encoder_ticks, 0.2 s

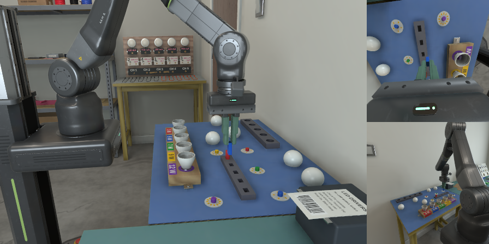R joints 25 44 85 0 51 67, 496 -276 909, 0 0 -100, -100 4 0, 8. Torso joints 472. Base. Camera 316 -899 1148, 10 95 -29, 99 -11 -2
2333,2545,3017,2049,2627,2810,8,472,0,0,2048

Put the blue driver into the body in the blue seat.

2282,2497,3101,2050,2593,2860,6,472,0,0,2048
